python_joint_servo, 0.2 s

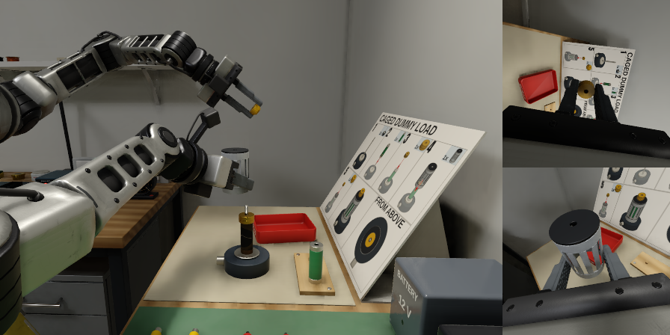R joints 72 30 -77 108 -142 43 42, 522 61 148, 60 67 -42, 75 -67 0, 51. L joints 134 48 -123 106 -109 56 143, 577 235 280, 79 2 -62, 60 -21 77, 26. Torso joints 380. Camera 484 -568 319, 11 97 -22, 99 -11 -1
right.servo_j([1.251, 0.515, -1.350, 1.883, -2.484, 0.743, 0.740])
right.gripper.move(0.051)
left.servo_j([2.346, 0.846, -2.141, 1.848, -1.894, 0.980, 2.488])
left.gripper.move(0.026)
torso.move(0.380)

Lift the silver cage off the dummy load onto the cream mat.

right.servo_j([1.242, 0.389, -1.384, 1.805, -2.512, 0.718, 0.731])
right.gripper.move(0.041)
left.servo_j([2.344, 0.847, -2.142, 1.850, -1.897, 0.979, 2.490])
left.gripper.move(0.000)
torso.move(0.381)
